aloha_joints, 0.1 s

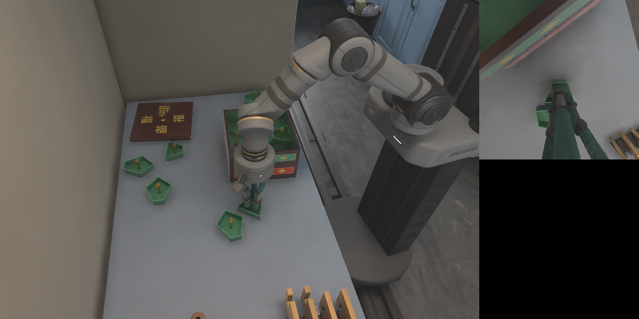R joints -52 57 47 93 -12 46 75, 567 84 36, 0 0 -100, -100 5 0, 12. Torso joints 743. Base. Camera 792 654 856, -22 -65 -73, -95 31 0
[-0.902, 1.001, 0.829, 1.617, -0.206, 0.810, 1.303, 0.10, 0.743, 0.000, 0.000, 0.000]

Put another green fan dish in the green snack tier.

[-0.894, 0.991, 0.788, 1.621, -0.219, 0.853, 1.292, 0.07, 0.743, 0.000, 0.000, 0.000]
